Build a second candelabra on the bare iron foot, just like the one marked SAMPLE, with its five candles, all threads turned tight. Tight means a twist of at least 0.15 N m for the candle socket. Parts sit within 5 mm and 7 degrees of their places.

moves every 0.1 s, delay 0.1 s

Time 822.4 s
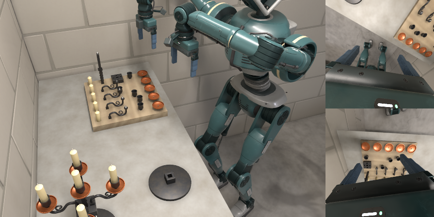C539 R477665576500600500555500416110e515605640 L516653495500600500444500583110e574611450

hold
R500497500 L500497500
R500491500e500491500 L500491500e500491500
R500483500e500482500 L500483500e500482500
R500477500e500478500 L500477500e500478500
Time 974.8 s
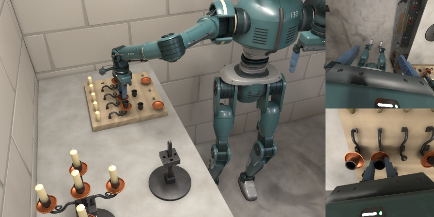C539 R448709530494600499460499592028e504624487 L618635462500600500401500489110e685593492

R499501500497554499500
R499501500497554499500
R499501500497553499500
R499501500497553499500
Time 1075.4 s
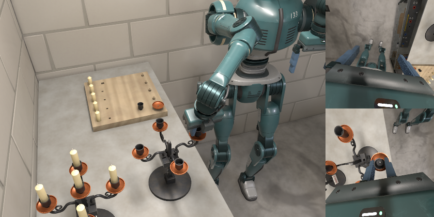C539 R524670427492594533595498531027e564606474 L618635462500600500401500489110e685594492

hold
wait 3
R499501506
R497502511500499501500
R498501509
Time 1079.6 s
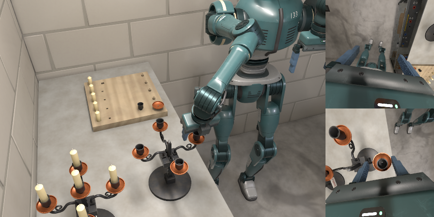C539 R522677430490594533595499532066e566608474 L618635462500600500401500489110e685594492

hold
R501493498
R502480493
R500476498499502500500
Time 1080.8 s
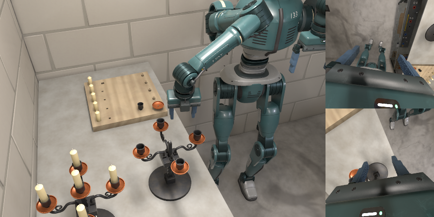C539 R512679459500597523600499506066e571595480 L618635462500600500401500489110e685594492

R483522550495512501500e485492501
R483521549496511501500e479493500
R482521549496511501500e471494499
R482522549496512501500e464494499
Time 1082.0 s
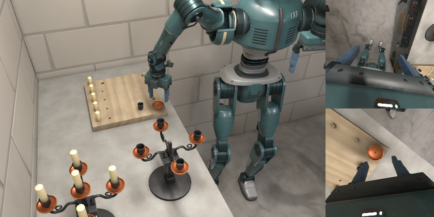C539 R490707522501600501589500455066e519589489 L618635462500600500401500489110e685594492

R498502507
hold
hold
hold
hold
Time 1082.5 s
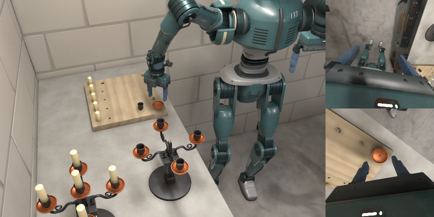C539 R489708525500600500589500454066e514591492 L618635462500600500401500489110e685593492

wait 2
R500508499
R500516499499501501500
R500519499
R500519499
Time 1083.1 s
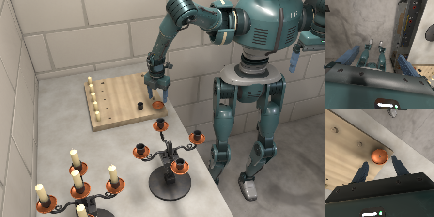C539 R489712525499600500588501453066e512593492 L618635462500600500401500489110e685593492

R500517500
R500514500
R500508500
hold
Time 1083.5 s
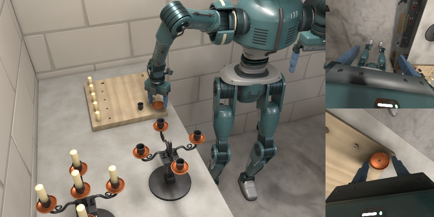C539 R489719524499600500588501453066e507600491 L618635462500600500401500489110e685593492

hold
R500500500500500500460
R500500500500500500460
R500500500500500500460
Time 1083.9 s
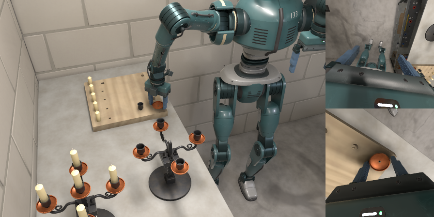C539 R489720524499600500588501453058e507600491 L618635462500600500401500489110e685593492

R500500500500500500460
R500500500500500500490
R500500500500500500490
R500498500500500500490
R500492500
R500484499500499500500
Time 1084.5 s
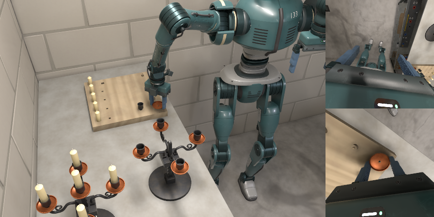C539 R489720524499600500588501453054e507600491 L618635462500600500401500489110e685593492

R500474497500493500500
R501466491500487500500
R502463477500477500500
R503465463500469500500
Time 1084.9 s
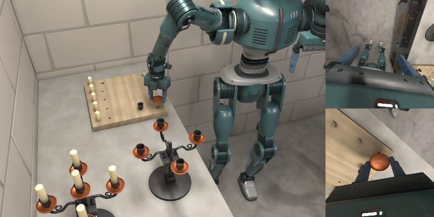C539 R489709522499600499593501463054e515591491 L618635462500600500401500489110e685593492

R503468454500464499500
R503471451500463499500e545486495
R504472450500463500500e540489498
R504472450500463500500e535491500
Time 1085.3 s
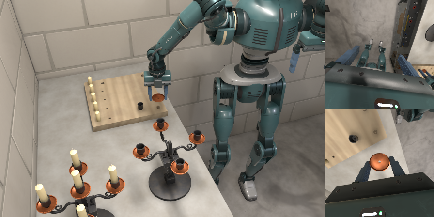C539 R490694504500600500599500514054e536583487 L618635462500600500401500489110e685594492

R504472449499463500500
R504473450499463499500
R503472450500463499500
R503473450500463500500
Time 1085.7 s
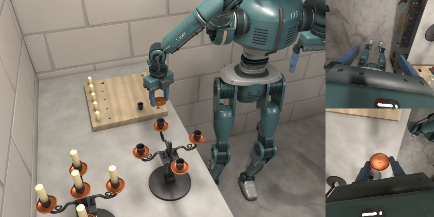C539 R492682481500600500575500566054e550579488 L618635462500600500401500489110e685593492

R504473450499463500500
R504472450499463500500
R503472450499464500500e493498502
R503473450499463499500
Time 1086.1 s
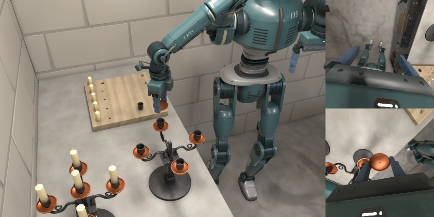C539 R494669459500600500527500596054e553579488 L618635462500600500401500489110e685593492

R503479452499461499500
R503488455499459500500e490516488
R502506465499458500500e496524482
R502523476499460500500e499527482
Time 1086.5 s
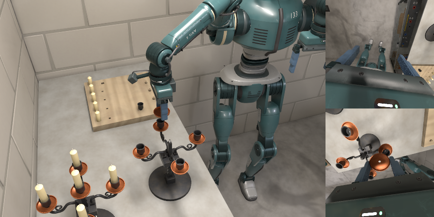C539 R495660438501600501467500594054e547582485 L618635462500600500401500489110e685594492

R501527488499469500500e499520487
R500522496499480500500e500513492
R500512500499491500500e501507496
R500504501
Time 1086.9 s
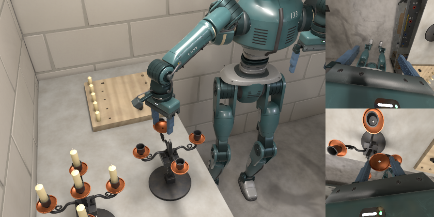C539 R496670431501600501427500568054e547591480 L618635462500600500401500489110e685593492

R500500500
R500500500500500500500
R500500500
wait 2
R503501495
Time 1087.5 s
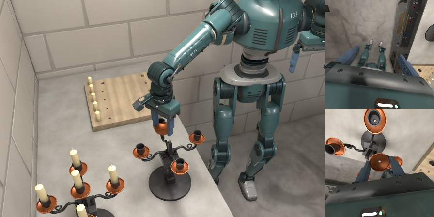C539 R496671431501600500426500567054e547592479 L618635462500600500401500489110e685594492

R507502489
R509503486e505511494
R510503485e507514492
R509502486e505512494
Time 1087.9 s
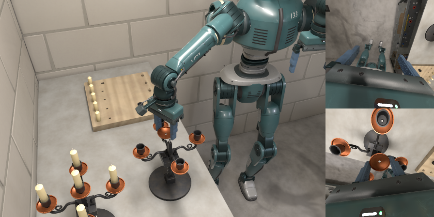C539 R499672426501600501426500567054e548595478 L618635462500600500401500489110e685594492

R507502489
R504501494
hold
hold
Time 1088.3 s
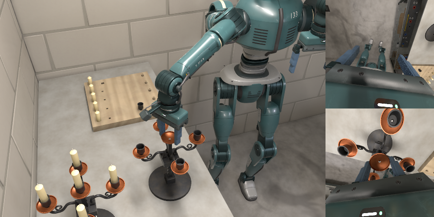C539 R501673422501600500426500567054e550599476 L618635462500600500401500489110e685594492

hold
R500501501
hold
R500502500
R500504500
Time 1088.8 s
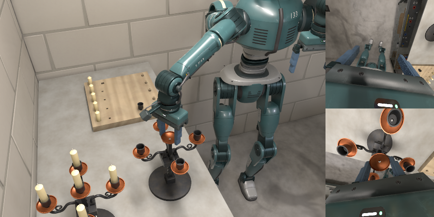C539 R501673423501600500426500567054e550599476 L618635462500600500401500489110e685594492

R500505500501500500500
R500505500
R500504500
R500504500
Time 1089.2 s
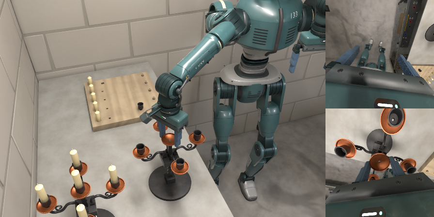C539 R501675423501600501426500567054e550600475 L618635462500600500401500489110e685594492

R500505501
R500505501
R500500500
hold
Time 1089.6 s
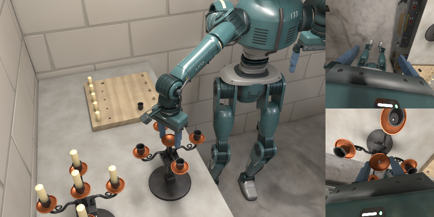C539 R501676423500600501426500567054e550600475 L618635462500600500401500489110e685593492

hold
hold
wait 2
R500500500500500500512
hold
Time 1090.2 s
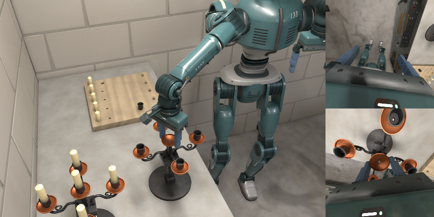C539 R501676423501600501426500567054e550601475 L618635462500600500401500489110e685594492

hold
hold
R500497500
R500490500
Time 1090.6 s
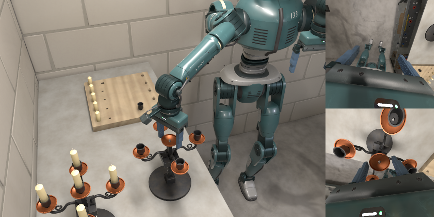C539 R501676423501600501426500567066e550600475 L618635462500600500401500489110e685594492

R500480500
R500469501
R498462507500501500500
R493461520500503500500
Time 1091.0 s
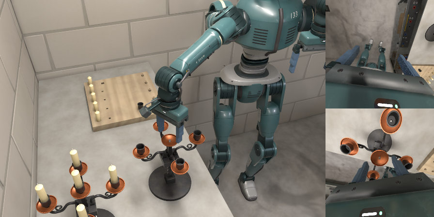C539 R501667423501600501426500567066e550597477 L618635462500600500401500489110e685594492

R489470534500504500500
R486492545500504500500
R484515549500503500500e504482512
R483526549500503500500e498487509
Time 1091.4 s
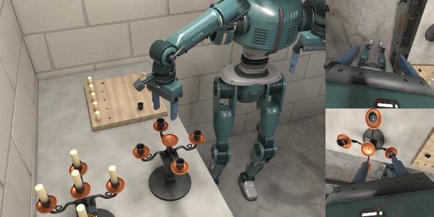C539 R497656437500600500429500571066e553586483 L618635462500600500401500489110e685594492

R483529549501504500500e495492506
R483530550501504500500
R484530549500503500500
R484529549500503501500
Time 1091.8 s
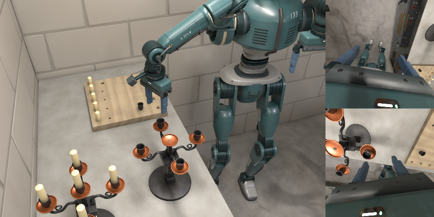C539 R489668459501600500433500574066e551581486 L618635462500600500401500489110e685594492

R484529549500503501500
R484529549500504500500
R483530549500504500500
R483530549500503501500
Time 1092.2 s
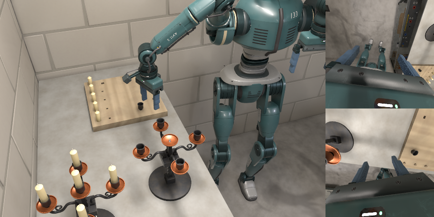C539 R482682481501600500437501578066e540580488 L618635462500600500401500489110e685594492

R484529549500503501500e456502516
R484529549500503500500e453504520
R484529549500504500500e452508523
R485528545e456510524
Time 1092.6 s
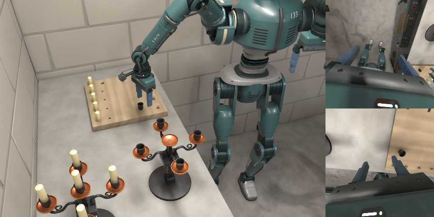C539 R475695503500600499441501581066e520581495 L618635462500600500401500489110e685594492

R487525541501503501500e461511525
R490518530e472509520
R493512520500502500500e482507514
R497505509500501500500
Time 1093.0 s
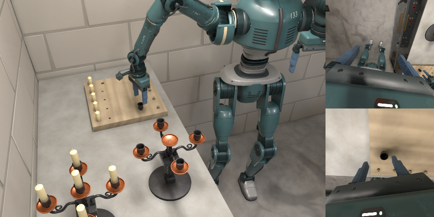C539 R469706520500600500444500583066e503586506 L618635462500600500401500489110e685594492

hold
R500499500
hold
hold
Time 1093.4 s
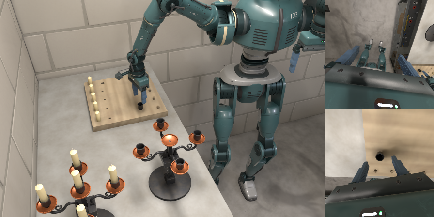C539 R468707523500600500445500584066e501587507 L618635462500600500401500489110e685594492

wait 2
R500508500500500501474
R500517500
R499521500
R499520500
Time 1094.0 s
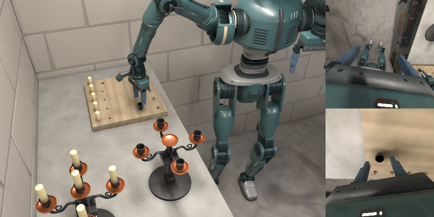C539 R468711523499600500445500584054e499589509 L618635462500600500401500489110e685594492

R500519500
R500516500
R500509500
hold
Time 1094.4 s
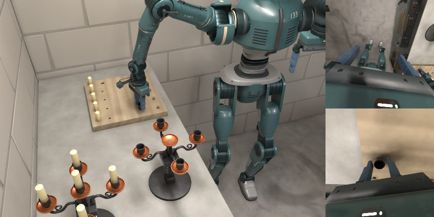C539 R468719523499600500445500584040e493595511 L618635462500600500401500489110e685594492

hold
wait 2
R500500500500500500460
hold
hold
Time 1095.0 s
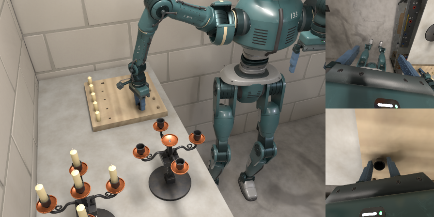C539 R468720523499600500445500584035e493595511 L618635462500600500401500489110e685594492

hold
hold
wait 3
R500497500
R500492500
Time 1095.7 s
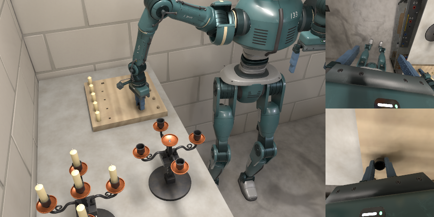C539 R468720523499600500445500584028e493595511 L618635462500600500401500489110e685594492

R501481498500497500500
R503469494500491500500
R506462482500481500500
R511462467500472500500
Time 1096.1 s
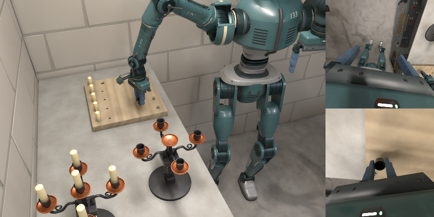C539 R469709521499600500437499578028e498589509 L618635462500600500401500489110e685594492

R514465456501466499500
R516469451501465499500
R516471449500464499500
R516471450499464499500
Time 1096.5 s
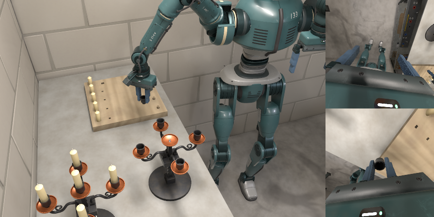C539 R475694501499600500407499536028e516579501 L618635462500600500401500489110e685594492

R516470449499463500500
R516471449499464500500e529491494
R516471450500465499500
R516471449500464499500
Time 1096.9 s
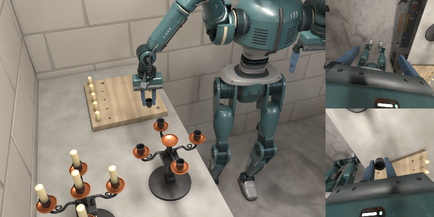C539 R482681478500600500402500480028e531574498 L618635462500600500401500489110e685594492

R516471450499464499500
R516471450499464500500
R515471449499464500500e510504492
R515471449500465500500e516512483
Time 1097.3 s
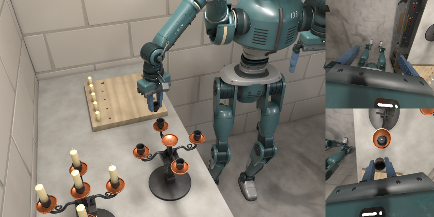C539 R489668456500600500428500431028e537572497 L618635462500600500401500489110e685594492

R516473449500463499500e519519478
R516477449500461499500e516525476
R514490455499458500500e512529475
R511512465499455500500e509532476
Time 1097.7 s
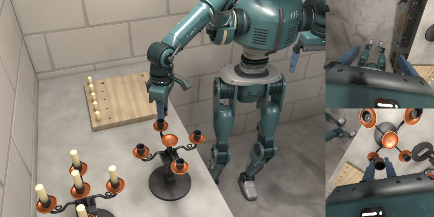C539 R497657433500600501478501402028e544580487 L618635462500600500401500489110e685593492

R507526478499462500500e501525483
R502527490499474500500e497514492
R500519498499485500500
R500508501500494500500
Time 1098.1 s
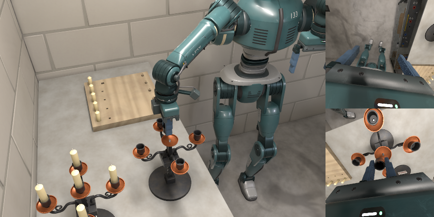C539 R499667425500600501528501404028e546591480 L618635462500600500401500489110e685594492

hold
hold
hold
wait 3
R504503494498500500500
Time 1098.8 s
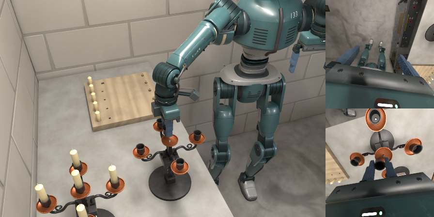C539 R499668425500600501530501405028e545591480 L618635462500600500401500489110e685594492

R507506489497500499500
R506504492
hold
hold
